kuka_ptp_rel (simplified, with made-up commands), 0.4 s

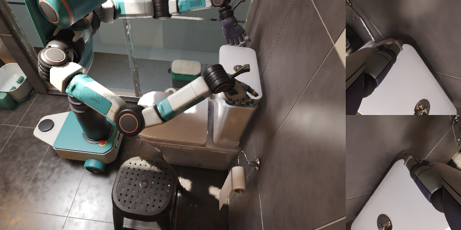R joints 81 24 -32 71 65 -77 111, 786 -97 878, 27 93 -25, 49 -36 -79, 26, tips 55 104 74, 27 139 93, 4 150 97, -17 141 93, -39 119 81. L joints 90 32 -48 65 81 -73 111, 789 128 880, 26 -93 -27, -42 -36 83, 26, tips 56 -104 74, 27 -140 92, 4 -149 97, -17 -141 93, -39 -120 82. Torso joints 167. Camera 594 -782 1508, -7 60 -79, 99 12 1

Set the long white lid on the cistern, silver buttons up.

R: PTP_REL {A1 -0.29, A2 -2.51, A3 -0.85, A4 -3.81, A5 -1.26, A6 2.67, A7 -1.84}
R: GRIP(10.5)
R: SET_index({index_x 0.7, index_y -0.4, index_z 1.1})
R: SET_ring({ring_x -0.8, ring_y 1.3, ring_z -0.5})
L: PTP_REL {A1 -0.83, A2 -0.82, A3 0.58, A4 -4.73, A5 0.53, A6 0.94, A7 -4.80}
L: GRIP(10.9)
L: SET_middle({middle_x 1.0, middle_y -0.7, middle_z -0.6})
L: SET_ring({ring_x -0.5, ring_y -0.4, ring_z -2.3})
